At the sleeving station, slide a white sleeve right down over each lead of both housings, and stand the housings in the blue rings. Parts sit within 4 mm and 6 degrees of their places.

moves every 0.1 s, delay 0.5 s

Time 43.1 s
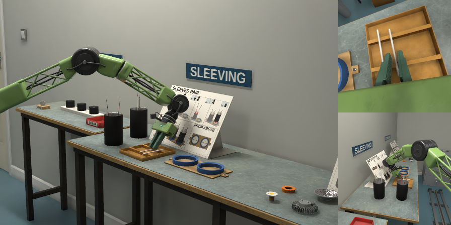C512 R482655766452577458434500575016e409555791

R500500500
hold
hold
hold
hold
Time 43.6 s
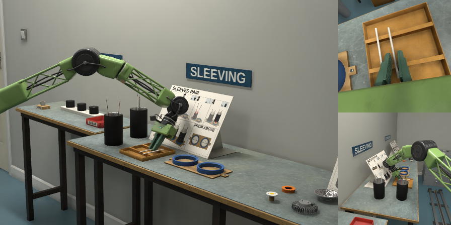C512 R482656766452577458434500575016e409556791

hold
hold
R500496500
R500490500
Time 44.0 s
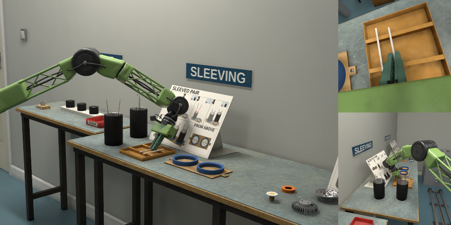C512 R482656766452577458434500575004e409556791

R500480501501500499500
R499472502503500497500
R497464504506499495500
R496460507510499492500
R494457509513499490500
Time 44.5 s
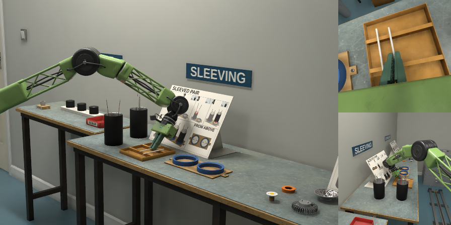C512 R481654766452577458434500575004e408554791

R494456510514499489500
R494457511515499488500
R494457511516499487500
R494456511516499487500
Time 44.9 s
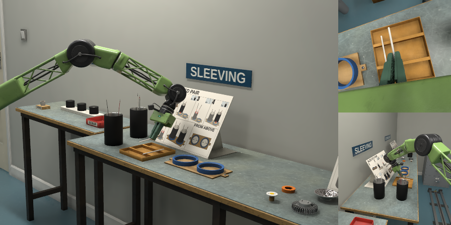C512 R481639767458584464433498574004e400541790

R494456512516499488500
R494456511516499488500
R493456511515499488500
R492457513515499488500
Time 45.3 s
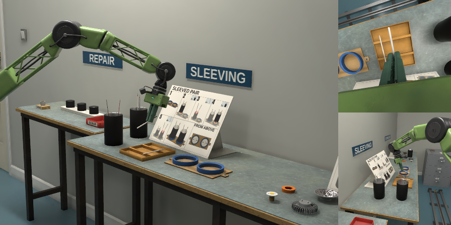C512 R478620772475595483431495572004e385520786

R491462515516499488500
R487470518516499487500
R482479523516499487500
R477487528515499488500
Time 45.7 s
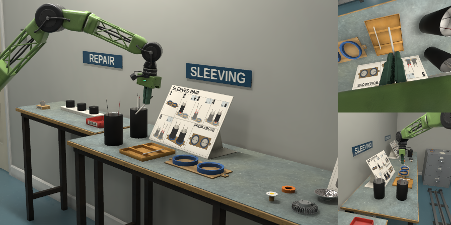C512 R475600777493600506428491569004e369504782

R475493530515499488500
R473495533516499488500
R472495532516499488500
R474496530515499488500
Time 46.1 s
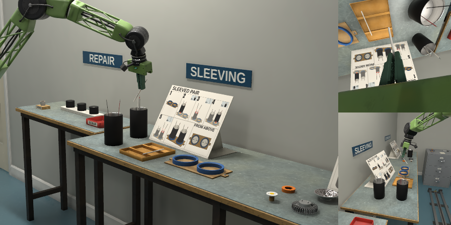C512 R469587786512595529425490566004e352491779

R477498527513498490500
R481501521510498492500
R487503515507499495500
R493505508504500497500
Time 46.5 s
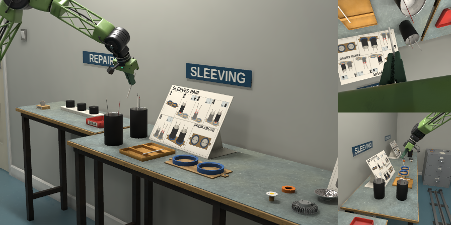C512 R458584799528582549422489562004e337481780

R497506503
R499505501
R500503500
R500502500
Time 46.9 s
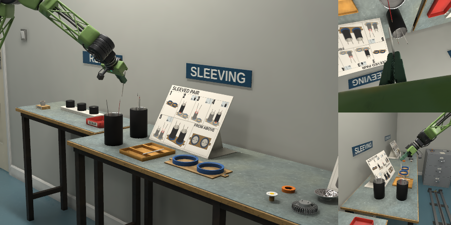C512 R449584809537570562420490559004e329478781

hold
hold
R500501500
R499502500
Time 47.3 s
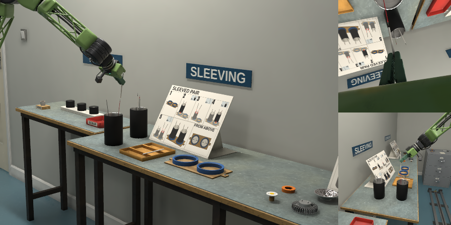C512 R449586810538568562420490559004e330478781

R499503500
R499504500
R499507500
R499508500
R499507500
R499504500
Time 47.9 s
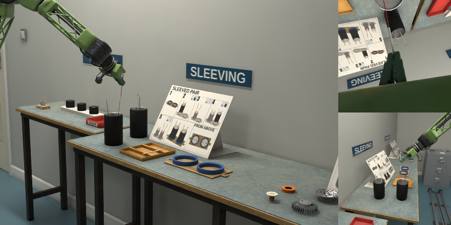C512 R448586810538568562420490559004e330478781

R500502500
hold
hold
hold
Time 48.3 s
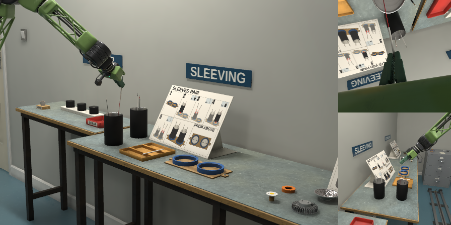C512 R448589810538568562420490559004e331478781

R499505500
R498511500
R498520500
R497528500
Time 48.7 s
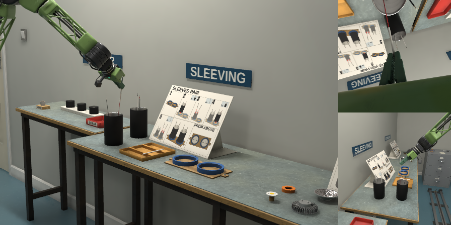C512 R448590810538568562420490559004e331479781

R496534501
R495536501
R496536500
R496534500
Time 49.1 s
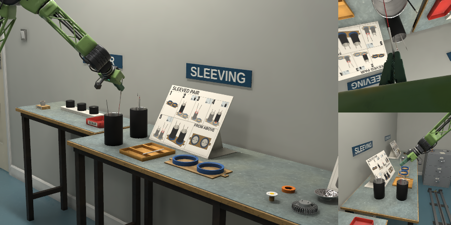C512 R447595810538568562420490559004e334480781

R497529500
R497521501
R498513500
R499506500500500500510
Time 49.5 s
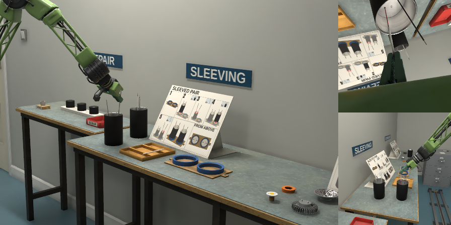C512 R445610810538568563420490559004e341484780

R499502500500500500507
hold
hold
hold
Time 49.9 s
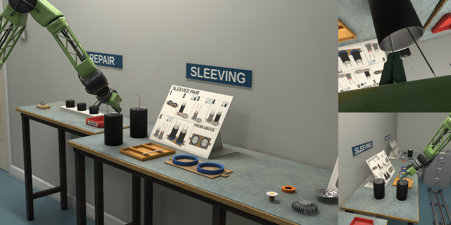C512 R444620810538568563420490559004e347488779

hold
R499496498
R498491495
R497489494
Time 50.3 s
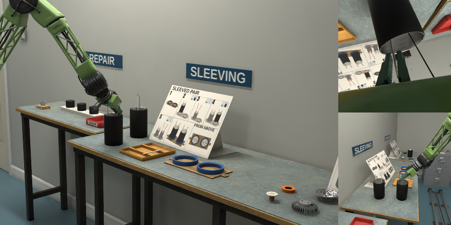C512 R444621810538568563420490559013e347488779

R498494497
R500499499500500501500
hold
R500500500
hold
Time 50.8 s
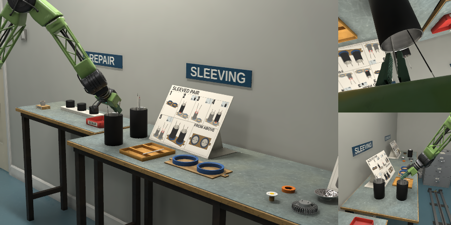C512 R443618808538568562420490559013e345486778

hold
R499499498499499501500
R498497496497499502500
R496494494493499504500
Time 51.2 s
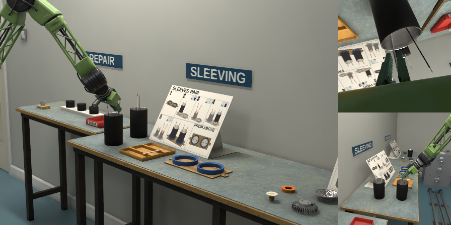C512 R443617808537569562420489559013e345486778

R495492491491499507500
R495492486488499509500
R497494482486500511503
R503498482486501512500
R510504480485501512500
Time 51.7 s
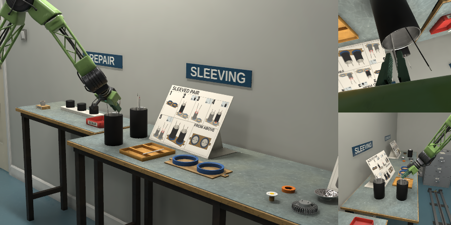C512 R442616807535572560420489559013e343485779

R518511478485501511500
R522515479485502511500
R525519479485502512500
R526521480485501512500
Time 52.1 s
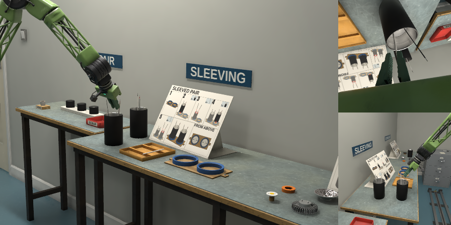C512 R441613800523586546421489560016e340483781

R526522479485501511500
R526521479485502511500
R525521479485502511500
R526522480486501511500
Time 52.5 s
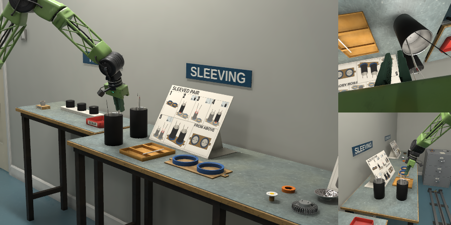C512 R449618791508596526424489564016e352491783

R526521480486501512500
R526520479485502512500
R526521480485502511500
R525521480485501511500
